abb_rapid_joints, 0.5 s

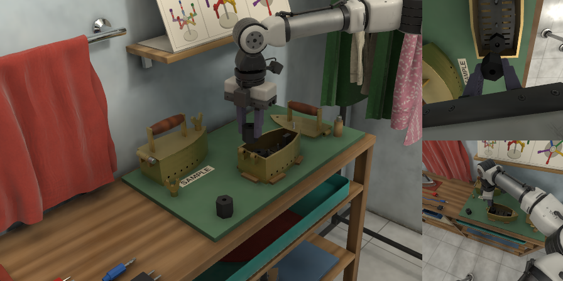R joints 3 95 -94 97 94 -84 -43, 621 380 142, 2 3 -100, -69 -73 -3, 32. Torso joints 617. Base. Camera -264 554 603, 88 -8 -47, -13 -99 -7
MoveAbsJ [3.4,95.2,-93.5,96.7,93.6,-84.5,-43.4], vmax, fine, tool0;
g_MoveTo 32.1;
Set_torso [616.6];
Set_base [0.0,0.0,0.0];

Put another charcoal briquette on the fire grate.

MoveAbsJ [10.4,93.8,-95.5,99.1,92.4,-83.6,-48.7], vmax, fine, tool0;
g_MoveTo 0.0;
Set_torso [618.0];
Set_base [-0.1,0.1,0.0];
